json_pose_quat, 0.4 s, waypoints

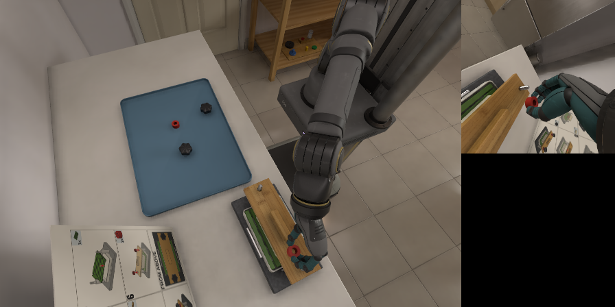R 447 426 148, 33 -1 -94, 2 100 0, 17, tips 13 25 104, 20 55 105, 5 54 105. Base. Camera 598 447 674, -19 -45 -87, -92 38 1
{"arm": {"position": [0.447, 0.426, 0.148], "rotation": [0.169, 0.009, 0.986, -0.004], "gripper": 0.017, "thumb": [0.013, 0.025, 0.104], "index": [0.020, 0.055, 0.105], "middle": [0.005, 0.054, 0.105]}, "base": [0.000, 0.000, 0.000]}

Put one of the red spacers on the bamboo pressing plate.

{"arm": {"position": [0.434, 0.462, 0.148], "rotation": [0.170, -0.018, 0.985, 0.004], "gripper": 0.003, "thumb": [0.014, 0.034, 0.101], "index": [0.019, 0.051, 0.104], "middle": [0.005, 0.050, 0.104]}}
